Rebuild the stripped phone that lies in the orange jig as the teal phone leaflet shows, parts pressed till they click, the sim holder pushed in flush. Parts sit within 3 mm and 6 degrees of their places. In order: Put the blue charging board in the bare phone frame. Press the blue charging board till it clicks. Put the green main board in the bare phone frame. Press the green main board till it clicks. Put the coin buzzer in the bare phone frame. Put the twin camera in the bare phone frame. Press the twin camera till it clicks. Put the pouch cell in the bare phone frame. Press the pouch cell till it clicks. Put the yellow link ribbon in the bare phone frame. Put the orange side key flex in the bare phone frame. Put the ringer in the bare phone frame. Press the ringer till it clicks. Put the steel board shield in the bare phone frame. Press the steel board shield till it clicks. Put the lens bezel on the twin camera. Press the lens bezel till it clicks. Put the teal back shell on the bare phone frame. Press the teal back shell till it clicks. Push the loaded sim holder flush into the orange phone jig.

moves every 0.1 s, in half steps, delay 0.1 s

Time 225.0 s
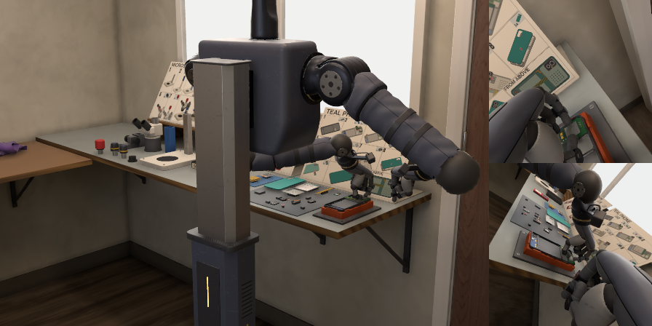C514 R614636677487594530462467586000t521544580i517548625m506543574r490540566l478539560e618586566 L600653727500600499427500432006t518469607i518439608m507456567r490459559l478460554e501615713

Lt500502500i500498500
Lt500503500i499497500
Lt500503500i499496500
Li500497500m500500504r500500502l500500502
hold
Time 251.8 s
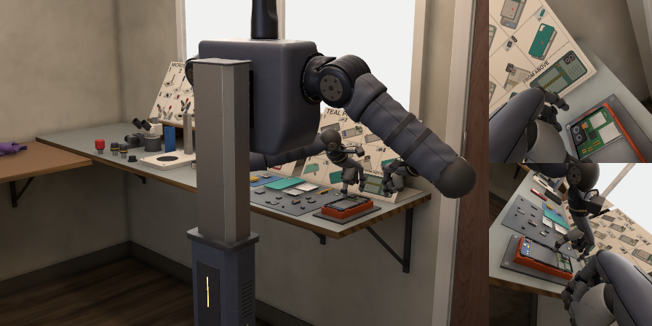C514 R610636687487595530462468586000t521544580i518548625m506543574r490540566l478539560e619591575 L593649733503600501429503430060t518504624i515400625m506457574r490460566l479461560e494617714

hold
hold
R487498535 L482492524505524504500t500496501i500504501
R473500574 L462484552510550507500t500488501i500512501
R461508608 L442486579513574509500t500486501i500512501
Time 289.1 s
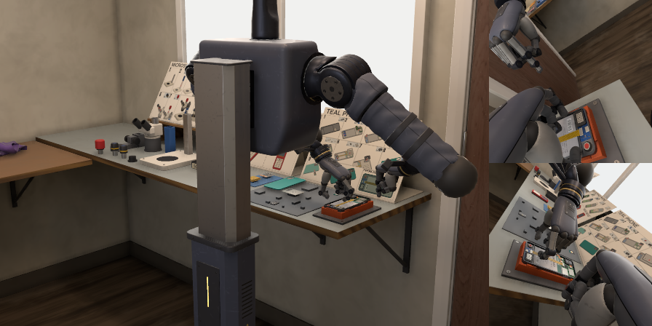C514 R603637691486595529462468586000t521544580i517548625m506543574r490540566l478539560e620591577 L574648711499600493417503556032t516485608i516422609m506456574r490460566l478461559e480596744

R399526547 L437500610504420498500
R405534545 L437504610504418498500
R428538534 L440508610504418501500
R451536524 L442510611504418501500
R475522511 L442514611504418501500
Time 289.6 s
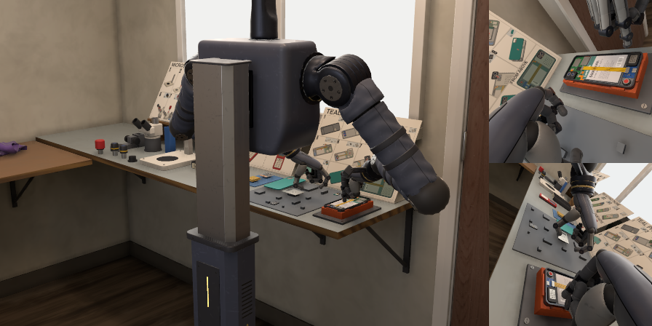C514 R580645702487595529462468587000t521544580i517548625m506543574r490540566l478539560e610606589 L557648741504600498401503484033t515486609i515421609m506456574r490460566l478461559e454593742

L442520606506420502500
L452524589505432504500
L466526564503450502500
L482518534502472501500
L493508512
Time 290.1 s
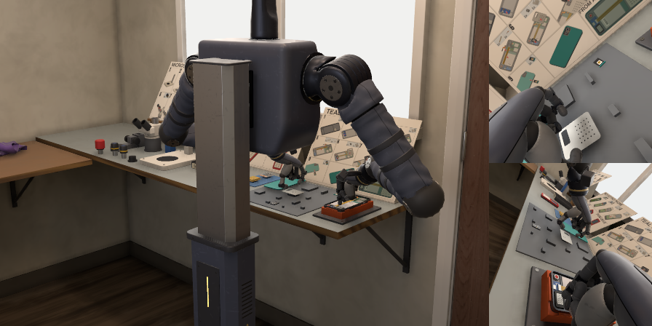C514 R578647702487595529462468586000t521544580i517548625m506543574r490540566l478539560e608608590 L545654764503600503427504432033t515486609i515421609m506456574r490460566l478461559e446597735

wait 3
L501500498
hold
L502500497
hold
hold
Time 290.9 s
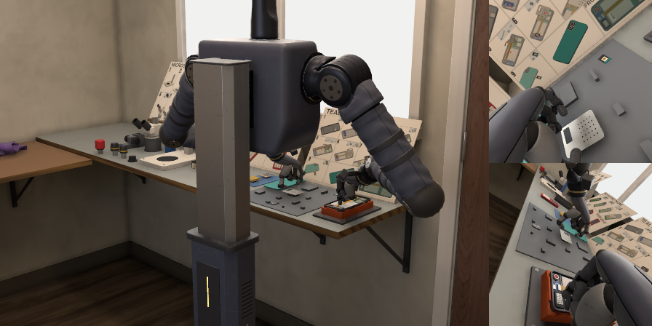C514 R578647703487595529462468586000t521544580i517548625m506543574r490540566l478539560e608608590 L545654764502600503428504431033t515486609i515421609m506456574r490460566l478461559e446598734

hold
R498510499 L500514503499500502500
R498518499 L499526504497500500500
R498520499 L498524503
R500516500 L499514502
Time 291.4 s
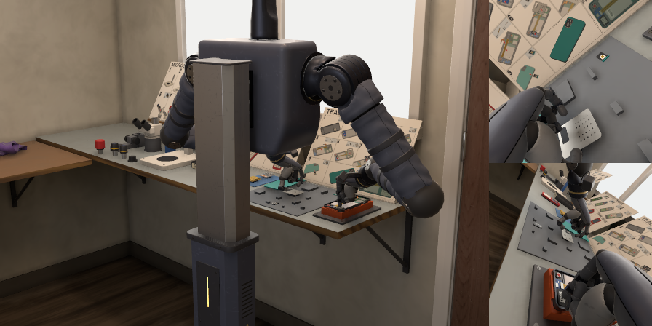C514 R578649702487595529462468587000t521544580i517548625m506543574r490540566l478539560e607608590 L545656764502600503428503431033t515486609i515421609m506456574r490460566l478461559e447599733

L500508500
hold
hold
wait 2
Ri500501500
L500500503
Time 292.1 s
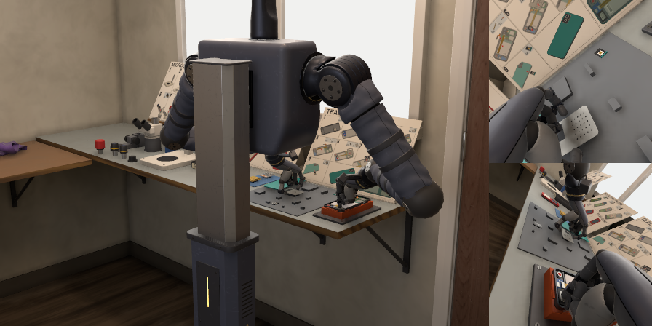C514 R578650702486594530462467586000t521544580i517548624m506543574r490540566l478539560e607608590 L545659764502600502428503431033t515486609i515421609m506456574r490460566l478461559e447599733

hold
L500500503
Ri500501500
hold
R502508497 Lt501496498i501504498
R509488494 Lt501495498i501505498
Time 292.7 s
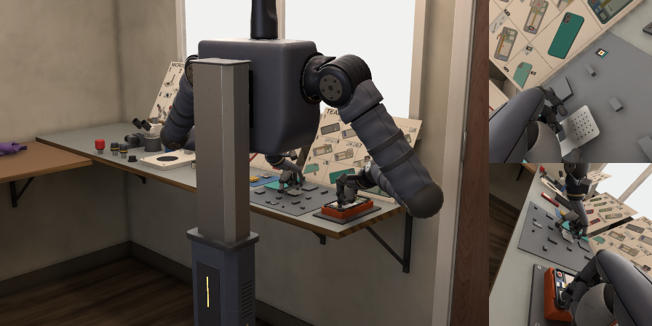C514 R578650703486594530462467586000t521544580i517547624m506543574r490540566l478539560e607608590 L545659765502600502428503431033t515486609i515421609m506456574r490460566l478461559e447599733

R524464488i500502501 Lt501495498
R560456472i500501501e537462470 L500498500t501495499i501505500
R590462454 Lt500499500i500501500
R605468448i500501500 Lt499497499i500503499m500500498r500500498l501499498
R605468450 Lt499497499m500500497r500500497
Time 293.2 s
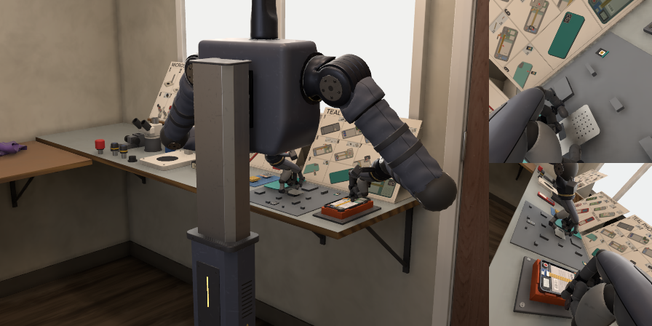C514 R590642697487595529461468586000t521544580i518547624m506543574r490540566l478539560e615600584 L545659765502600502428503431027t517482607i516425608m506456574r490460566l478461559e447599733

R588474460 Li501504499m500500497l501500497
R567480469 Lm500500497r500500497l500500498
R535490483 Lm500500497r500500497l500500498
R510498493500500500500 Lm500500497l500499498
hold
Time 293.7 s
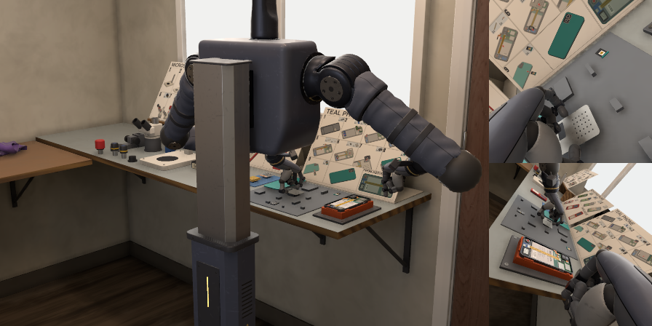C514 R610636687487595530461468586000t521544580i518548624m506543574r490540566l478539560e622588575 L545659765502600502428503431026t516482607i517424608m506456570r490460562l479461556e447599733

Lm500500498r500499498l500499499
hold
hold
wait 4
L505490494
L517480487e511500508
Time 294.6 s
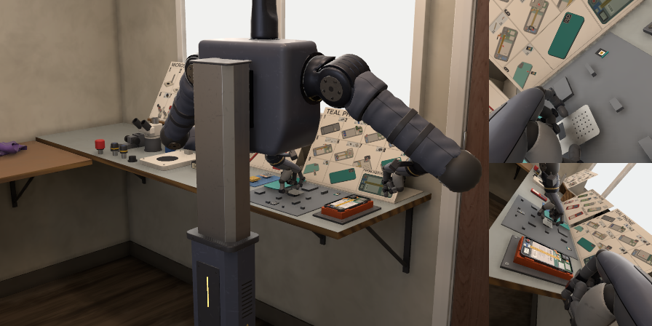C514 R610636687487595530462467586000t521544580i518548624m506543574r490540566l478539560e622588575 L545659765502600502428503431026t516482607i517424608m506456567r490459559l478459554e447599733

L546472467e538514505
L577470445499500502500
L599472429
R503500500 L607478424
L609482421
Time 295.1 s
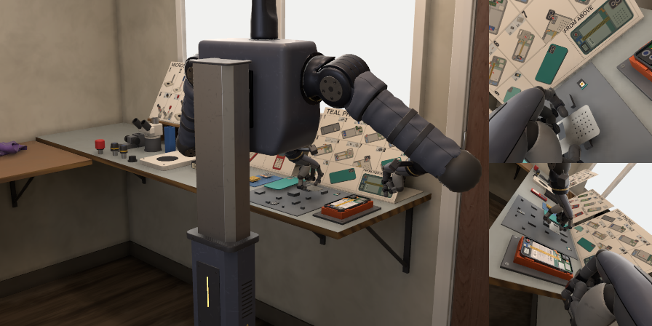C514 R610636687487595530461467586000t521544580i518548624m506543574r490540566l478539560e622588575 L563652752502600501428502431026t516482607i517424608m506456567r490459559l478459554e460605732

L606486422
L606494422e612520465
L601502425e606512463
L578508443e581506467
L549512464
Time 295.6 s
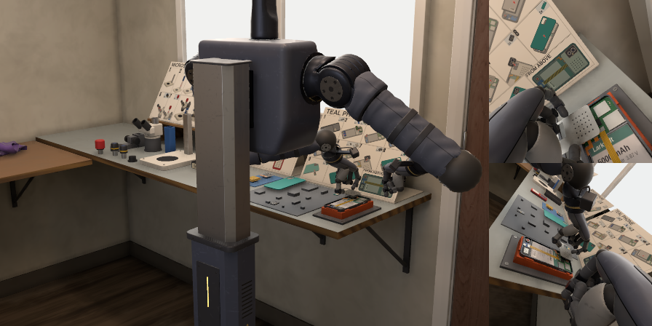C514 R610636687487595530461467586000t521544580i518548624m506543574r490540566l478539560e622588575 L588650734501600501428502431026t516482607i517424608m506456567r490459559l478459554e490613723

L522508484
L504502495500500500500
hold
hold
L497504498499498494500
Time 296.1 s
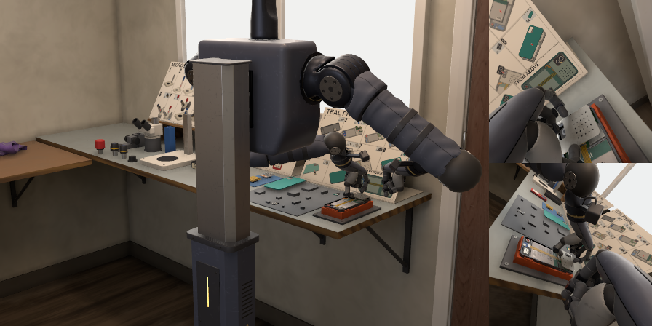C514 R610636687487595530461467586000t521544580i518548624m506543574r490540566l478539560e622588575 L595651729501600502428502431026t516482607i517424608m506456567r490459559l478459554e496613720

L495506496500496490500
L494506498501496491500
L497504498501498496500
L498504499t501497500i500505498r500499500
hold
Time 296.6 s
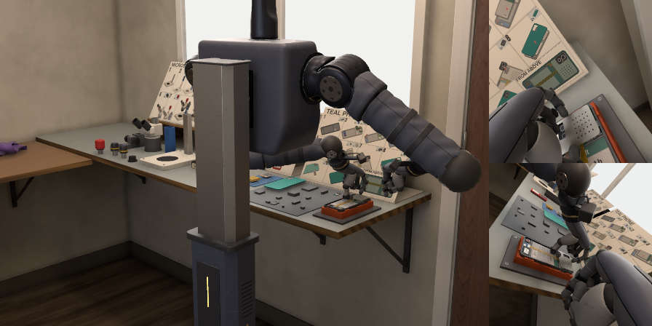C514 R610636687487595530462467586000t521544580i518548624m506543574r490540566l478539560e622588575 L594652728506600502430506429026t516482607i517424608m506456567r490459559l478459554e493614718

hold
hold
L500500500499502502500
L502500501498504503500
L502500501496504502500
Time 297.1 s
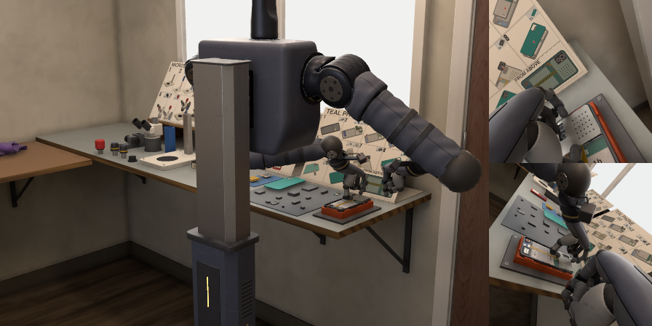C514 R610636687487595530462467586000t521544580i518548624m506543574r490540566l478539560e622588575 L594653728506600501429505429027t517482607i516425607m506456567r490458559l478459554e494614718

hold
L499500502499500502500
hold
hold
hold
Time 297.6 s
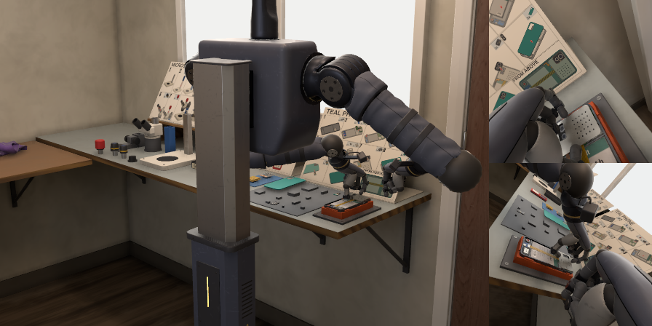C514 R610636687487595530462467586000t521544580i518548624m506543574r490540566l478539560e622588575 L594653728504600499428503430027t517482607i516425607m506456567r490458559l478459554e494614719

Lt499498499i500502499
Lt499500500i500501500
Lt499502500i500498500
Lt500503501i500497500
Lt500503501i499496501m500500501r500500501l500500501
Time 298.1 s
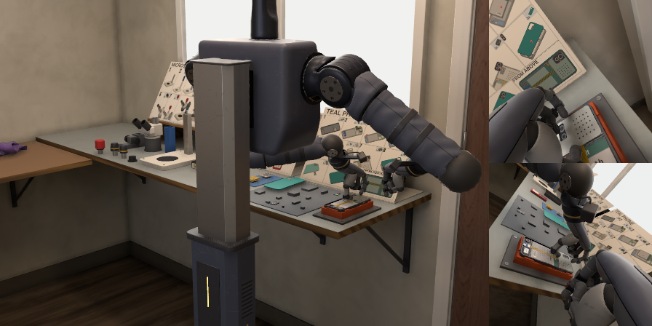C514 R610636687487595530462467586000t521544580i518548624m506543574r490540566l478539560e622588575 L594653728504600499428503430028t516483607i516424607m506456567r490458559l478459554e494614719

Lt500502501m500500504r500501503l500501502
Lt499501500m500500505r500502503l501501504
Lt499500500m500500505r500502503
L500498500m500500504r500501503l501501503
L500494500l500500502
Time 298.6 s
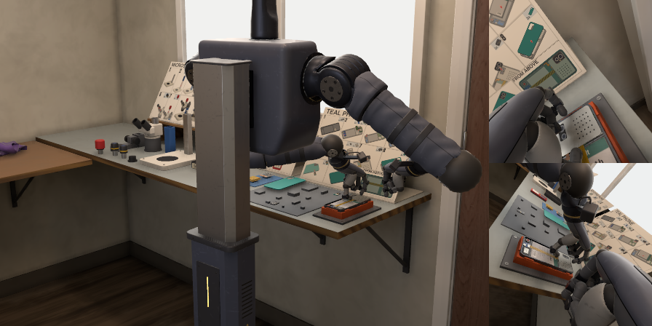C514 R610636687487595530462467586000t521544580i518548624m506543574r490540566l478539560e622588575 L594653728504600499428503430032t516486608i516421608m506456572r490460563l479461558e494614719

L500488500r500500502
L500480500l500500501
L500482500
hold
Lr500499501
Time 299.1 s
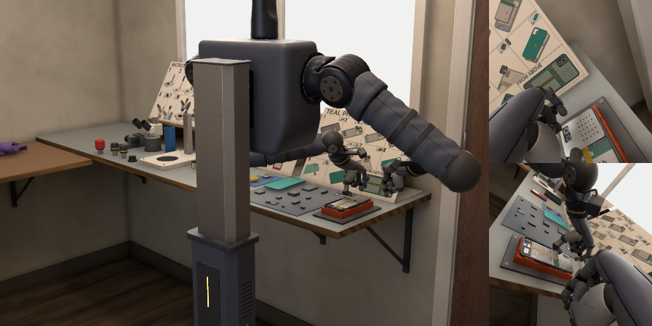C514 R610636687487595530462467586000t521544580i518548624m506543574r490540566l478539560e622588575 L594649728504600499428503430032t516486608i516421608m506456574r490460565l479461560e495614720

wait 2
R488500531 L471494506t501495498i501505499
R477500565 L439490512500498500500
R467506597 L407494519502496501500e413500521
R459516614 L388498522t500495500i500504500
R457526620 L378506525500498503500t500498500i500501500
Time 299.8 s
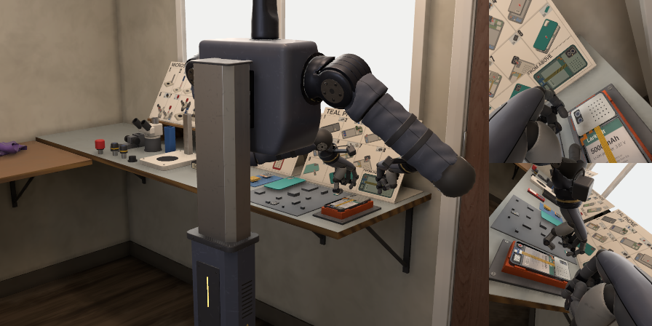C514 R606637699486594530462467586000t521544580i518548624m506543574r490540566l478539560e622595586 L583648730504600500429503429025t517481606i517426607m506456574r490460566l479461560e484614722

R460534612 L378510522500496503500t500495499i501506498m500500499r500500499l500500499
R470538589 L379514521t500500499i500501500m500500501r500501500l501500500
R479538564 L380516522502496501500t500497499i501506499m500500499r500500499l500500499e377454512
R488526533 L380520522500496503500t501488497i502512496m500500497r500500497l500500498
L386524521500496503500t501500501i500499501m499500500r499500500l500500501
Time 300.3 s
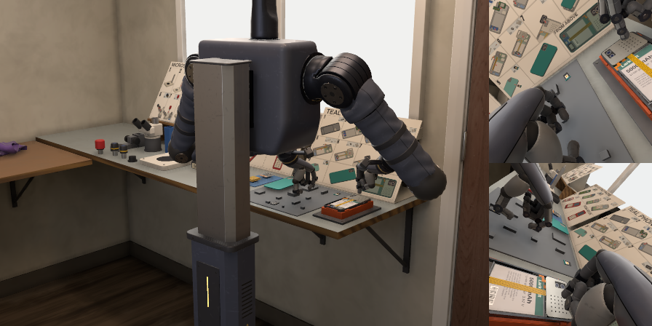C514 R597646725486595529461468586000t521544580i518548624m506543574r490540566l478539560e615605613 L550651736503600501432503427019t516477606i517430607m506456574r490460566l479461559e451607725

L405526518t500503501m500500501r500500501l500500501
L432526512r500500502
L464516506
L488506503500498500500
hold
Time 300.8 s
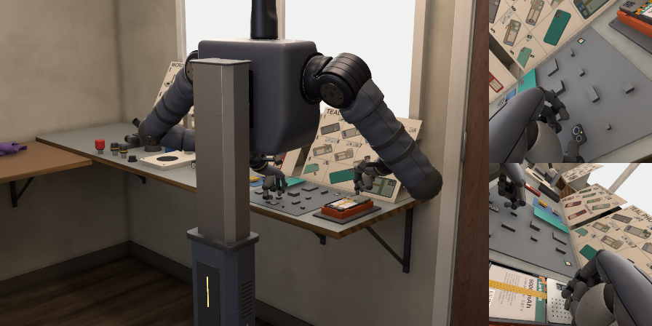C514 R596647727487595530461467586000t521544580i518548624m506543574r490540566l478539560e614605614 L528656740502600502433503426019t517477606i517430608m506456574r490460566l478461560e431594726

hold
R500508500 L501512498499502502500
R500516500 L500524500
R499518502 L500524500500502500500
R499516502 L500516500
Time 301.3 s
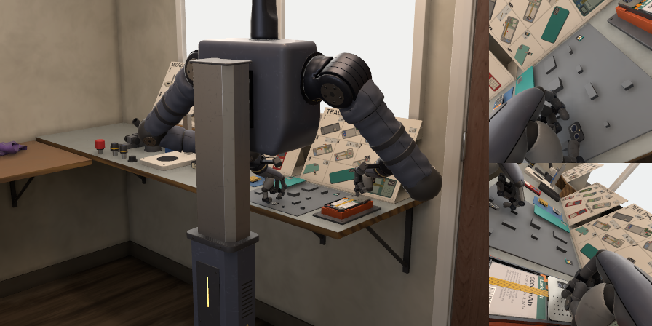C514 R596649727487595530462467586000t521544580i518548624m506543574r490540566l478539560e614606614 L528659740501600501433502426019t517477606i517429608m506456574r490460566l478461560e431595725

R498520499i499503501
R500524497
R501524498
hold
Ri499504502
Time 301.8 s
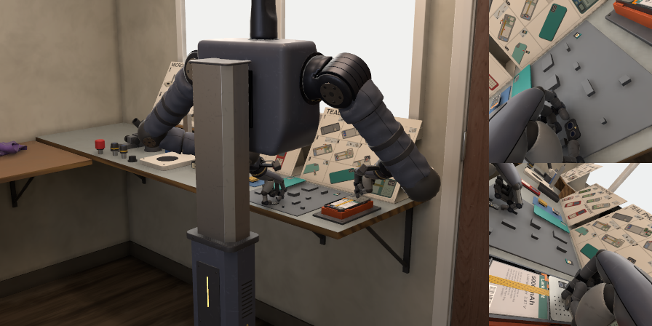C514 R596649727486594531462466586000t521544580i517547624m506543574r490540566l478539560e613606614 L528661740502600502432502427019t517477606i517429608m506456574r490460566l478461560e431595724

hold
Ri499503501
hold
R500522500 L504502505
hold
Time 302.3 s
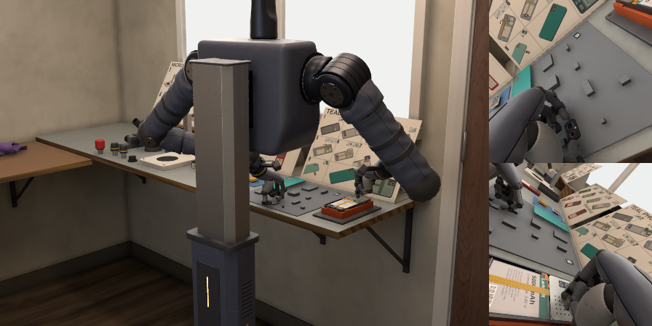C514 R596649727486594531462466586000t521544580i518546624m506543574r490540566l478539560e613606614 L528661740502600501432502427019t517477606i517429608m506456574r490460566l478461560e431595724

L504502505
Ri499504501
hold
Ri499505501
R503506492i499504501 Lt501495500i501505500
R508478479
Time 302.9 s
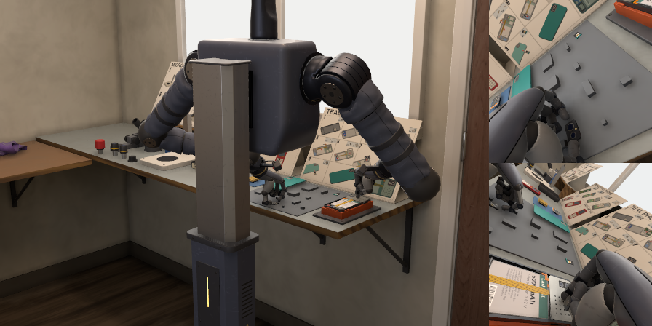C514 R596650727486594531462466586000t521544580i518546624m506543574r490540566l478539560e613606614 L528661741502600501432502426019t517477606i517429608m506456574r490460566l478461560e431595724

R518458449i499504501 Li500505500
R533456408i499502501 Lt500501500i499500500
R541466376i500501500 Lt500500499i500503498m500500499r500500499l500500499
R544468369 Lt500499499m500500497r500500497l501500497
R542472382 Lt500498499i501504499
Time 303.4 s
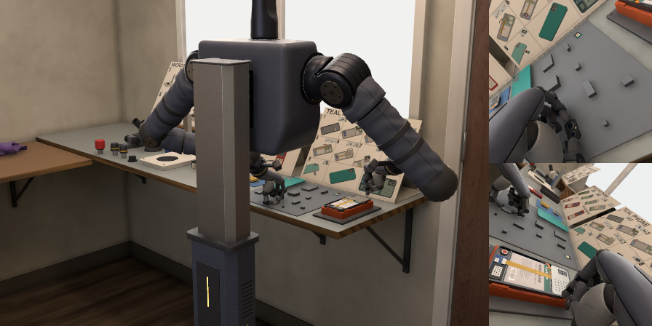C514 R603641709487595530462467586000t521544580i517548625m506543574r490540566l478539560e619600596 L528661741502600501432502426015t517474606i517433608m506456574r490460566l478461560e431595725

R535478404 Lt500497499m500500497r500500497
R523484435 Lm500500497r500500497l500500498
R510492470 Lm500500497l500500498
Lm500500497r500499498l500499498
hold
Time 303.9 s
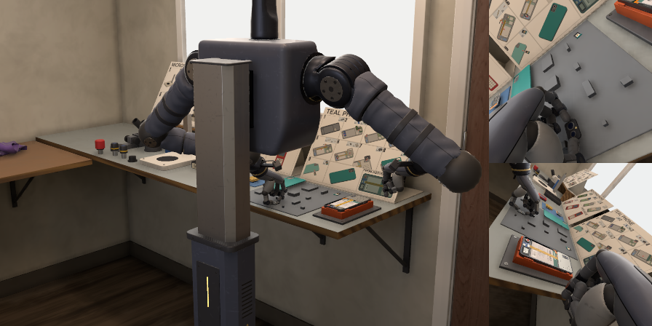C514 R610636687487594530462467586000t521544580i517548624m506543574r490540566l478539560e622588575 L528661741502600501432502426014t518474606i518433608m506456569r490460561l479461556e431595724

hold
Lr499499498l500499499
hold
hold
hold
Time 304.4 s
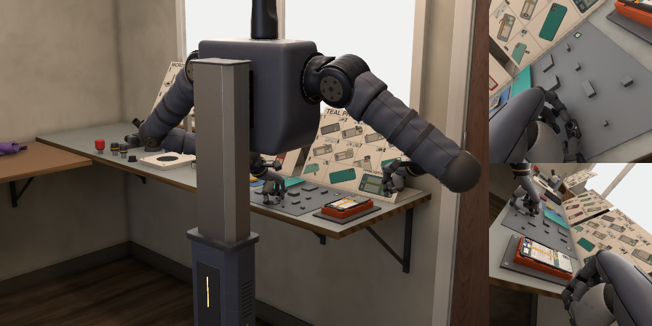C514 R610636687487595530461467586000t521544580i517548624m506543574r490540566l478539560e622588575 L528661741502600501432502426014t518474606i518433608m506456567r490459559l478459554e431595724

L500500497
L498500496
hold
hold
hold
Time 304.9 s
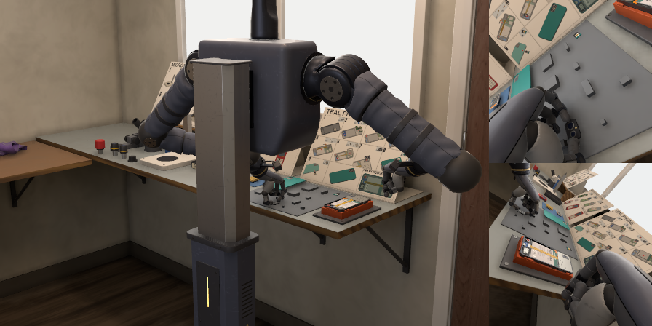C514 R610636687487595530462467586000t521544580i517548624m506543574r490540566l478539560e622588575 L528661740502600501432502426014t518474606i518433608m506456567r490459559l478459554e431595724

L508490499
L522478496
L562468493500502500500
L600466489e590556509
L625470485502502501500e620564505
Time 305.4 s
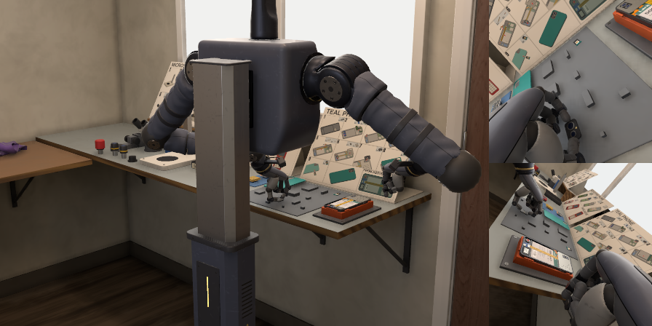C514 R610636687487595530461467586000t521544580i517548624m506543574r490540566l478539560e622588575 L534657740502600501432502427014t518474606i518433608m506456567r490459559l478459554e436599725

L635474484502504501500
L638478484500504500500
L636482483500504500500
L635488482
L631496484501504498500
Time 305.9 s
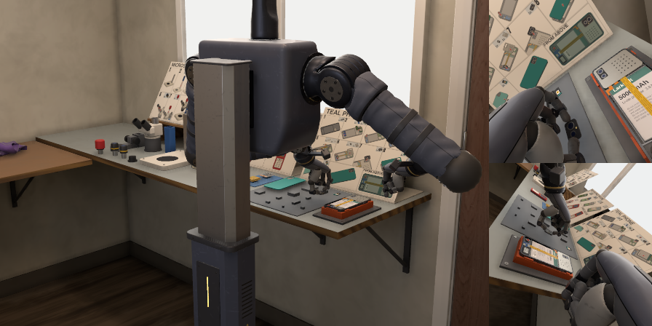C514 R610636687487595530462467586000t521544580i517548624m506543574r490540566l478539560e622588575 L570651736501600501430502429014t518474606i518433608m506456567r490459559l478459554e471613724

L601504487e596496491
L563510491
L527508497
hold
hold
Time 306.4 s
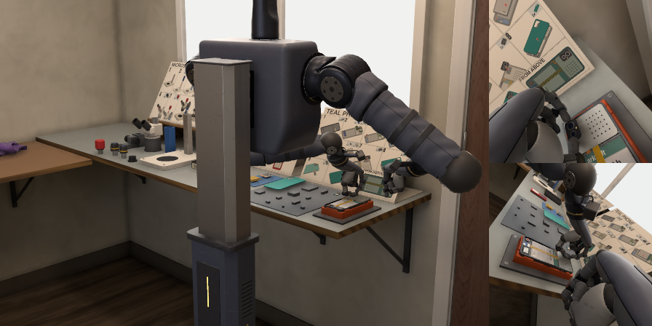C514 R610636687487595530462467586000t521544580i517548624m506543574r490540566l478539560e622588575 L593652733501600502428502430014t518474606i518433608m506456567r490459559l478459554e494613722

hold
L500500500495500496500
L497500500492498494500
L496504499494498495500
L497508500
